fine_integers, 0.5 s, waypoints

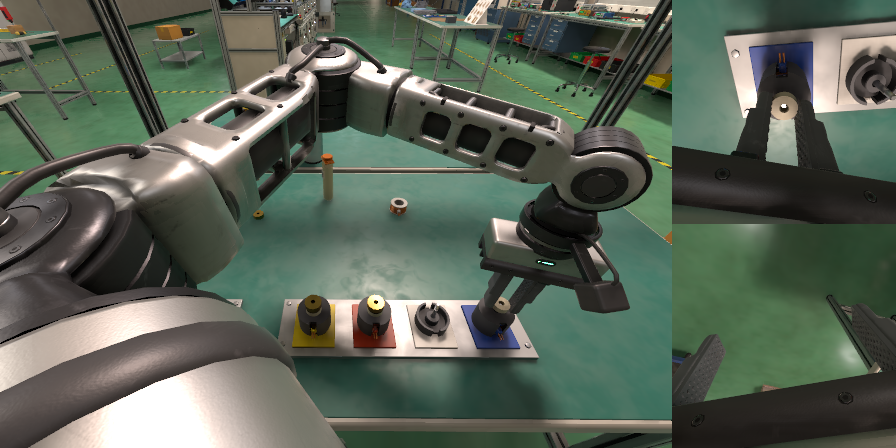R 250 -420 282, 0 1 -100, 20 98 1, 110. L 416 72 72, 0 0 -100, -51 86 0, 21. Base. Head 49 41. Camera 96 63 406, 50 56 -66, 75 -66 0
24987,-42025,28166,3131,31247,104,11000,41638,7167,7229,-8275,30304,-12,2128,0,0,0,8488,7211

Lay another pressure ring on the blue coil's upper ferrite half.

24985,-42026,28167,3132,31247,103,11000,41639,7172,6002,-8274,30297,-12,1809,-2,3,3,8485,7212
